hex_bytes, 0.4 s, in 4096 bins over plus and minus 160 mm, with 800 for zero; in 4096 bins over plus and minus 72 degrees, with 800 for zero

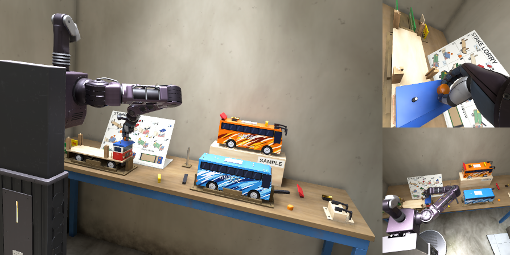R -313 406 1484, 0 100 -1, -43 1 90, 19, tips 12 23 104, 20 54 105, 5 56 105, -9 36 47, -18 35 43. Base. Camera 1358, 2 20 98, 99 -11 0

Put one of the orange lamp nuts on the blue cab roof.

805827801800808C63F46800800800800800800800800800800800800800800800800800800
